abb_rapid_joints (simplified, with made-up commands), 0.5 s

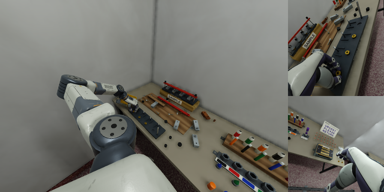R joints -50 83 104 110 96 -106 14, 341 -497 433, 0 0 -100, 100 0 0, 96, tips 15 -12 123, 21 106 124, 4 106 125, -13 107 122, -28 104 102. L joints 83 115 -118 82 146 -47 -90, 237 656 25, 1 -2 -100, -92 40 -2, 9, tips 15 -33 124, 24 -57 126, 6 -56 125, -10 -43 56, -22 -42 51. Torso joints 739. Base. Head 67 36. Camera 85 80 610, 32 74 -59, 92 -40 0
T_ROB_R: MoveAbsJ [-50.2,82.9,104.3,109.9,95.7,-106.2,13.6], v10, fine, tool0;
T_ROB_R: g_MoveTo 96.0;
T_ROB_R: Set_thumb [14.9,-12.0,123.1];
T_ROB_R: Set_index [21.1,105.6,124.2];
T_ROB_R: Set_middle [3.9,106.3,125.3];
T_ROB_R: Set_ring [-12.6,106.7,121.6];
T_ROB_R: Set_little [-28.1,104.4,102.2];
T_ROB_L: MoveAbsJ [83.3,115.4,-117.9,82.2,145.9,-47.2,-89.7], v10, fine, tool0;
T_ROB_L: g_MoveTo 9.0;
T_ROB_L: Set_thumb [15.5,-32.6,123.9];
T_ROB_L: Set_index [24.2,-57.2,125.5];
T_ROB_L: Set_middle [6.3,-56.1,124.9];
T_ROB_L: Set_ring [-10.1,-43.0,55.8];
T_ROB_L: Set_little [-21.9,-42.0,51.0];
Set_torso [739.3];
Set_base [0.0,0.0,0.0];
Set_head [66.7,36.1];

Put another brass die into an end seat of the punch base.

T_ROB_L: g_MoveTo 16.2;
T_ROB_L: Set_thumb [15.3,-27.8,124.0];
T_ROB_L: Set_index [24.4,-61.6,125.6];
T_ROB_L: Set_middle [6.4,-60.5,125.3];
T_ROB_L: Set_ring [-10.7,-42.5,56.2];
T_ROB_L: Set_little [-21.6,-42.0,51.1];
Set_base [0.1,0.0,0.0];
Set_head [66.6,36.1];
